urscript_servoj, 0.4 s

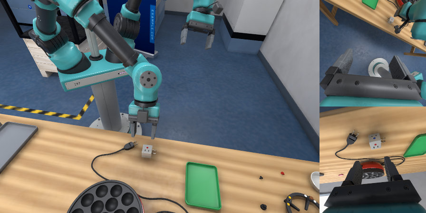R joints -24 53 94 -62 45 -73, 727 -20 113, 35 -24 -91, 59 81 1, 56. L joints -2 11 111 7 32 147, 566 290 306, 44 -38 -81, -45 -88 16, 94. Camera 1034 -163 565, -60 39 -69, 50 86 5
servoj([-0.4131, 0.9301, 1.6434, -1.0902, 0.7883, -1.2760]) # right
rq_move(103) # right
servoj([-0.0281, 0.1872, 1.9292, 0.1271, 0.5666, 2.5679]) # left
rq_move(0) # left

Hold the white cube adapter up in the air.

servoj([-0.4162, 0.9593, 1.6111, -1.0927, 0.7949, -1.2846]) # right
servoj([-0.0273, 0.1875, 1.9282, 0.1293, 0.5677, 2.5657]) # left
